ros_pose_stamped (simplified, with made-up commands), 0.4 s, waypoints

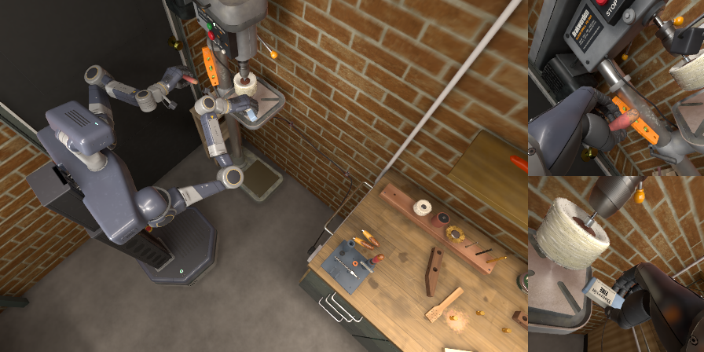R 648 -66 197, 36 -19 -91, 90 -21 39, 24, tips 16 27 124, 20 66 125, 4 66 124, -12 65 121, -28 64 109. L 538 215 261, 69 16 -71, -69 -16 -71, 18, tips 16 -30 124, 21 -63 125, 5 -63 125, -13 -60 121, -28 -60 110. Base. Camera 126 -747 1295, 29 33 -90, 73 -68 -1
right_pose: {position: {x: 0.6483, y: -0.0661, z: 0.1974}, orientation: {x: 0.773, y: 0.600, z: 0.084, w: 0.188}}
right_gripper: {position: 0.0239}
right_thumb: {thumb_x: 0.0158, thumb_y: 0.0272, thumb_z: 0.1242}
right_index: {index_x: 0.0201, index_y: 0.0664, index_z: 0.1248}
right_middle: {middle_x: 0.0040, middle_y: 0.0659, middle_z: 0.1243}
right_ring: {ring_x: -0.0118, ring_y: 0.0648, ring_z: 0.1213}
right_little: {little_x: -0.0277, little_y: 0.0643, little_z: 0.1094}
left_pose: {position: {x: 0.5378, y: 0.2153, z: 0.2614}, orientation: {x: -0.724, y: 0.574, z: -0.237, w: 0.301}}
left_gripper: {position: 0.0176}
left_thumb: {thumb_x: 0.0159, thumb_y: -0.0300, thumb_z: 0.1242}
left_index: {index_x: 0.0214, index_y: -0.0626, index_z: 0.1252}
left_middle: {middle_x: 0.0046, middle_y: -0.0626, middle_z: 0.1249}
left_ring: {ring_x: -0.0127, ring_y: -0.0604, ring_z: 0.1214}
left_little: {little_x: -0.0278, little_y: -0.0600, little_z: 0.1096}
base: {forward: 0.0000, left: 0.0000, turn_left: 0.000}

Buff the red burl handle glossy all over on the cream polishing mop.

right_pose: {position: {x: 0.6551, y: -0.0689, z: 0.1717}, orientation: {x: 0.733, y: 0.680, z: 0.000, w: 0.025}}
right_gripper: {position: 0.0093}
right_thumb: {thumb_x: 0.0159, thumb_y: 0.0582, thumb_z: 0.1123}
right_index: {index_x: 0.0199, index_y: 0.0478, index_z: 0.1182}
right_middle: {middle_x: 0.0047, middle_y: 0.0579, middle_z: 0.1211}
right_ring: {ring_x: -0.0116, ring_y: 0.0611, ring_z: 0.1203}
right_little: {little_x: -0.0276, little_y: 0.0642, little_z: 0.1094}
left_pose: {position: {x: 0.5376, y: 0.2152, z: 0.2616}, orientation: {x: -0.724, y: 0.574, z: -0.237, w: 0.301}}
left_gripper: {position: 0.0030}
left_thumb: {thumb_x: 0.0174, thumb_y: -0.0618, thumb_z: 0.1103}
left_index: {index_x: 0.0205, index_y: -0.0444, index_z: 0.1179}
left_middle: {middle_x: 0.0046, middle_y: -0.0542, middle_z: 0.1216}
left_ring: {ring_x: -0.0120, ring_y: -0.0562, ring_z: 0.1200}
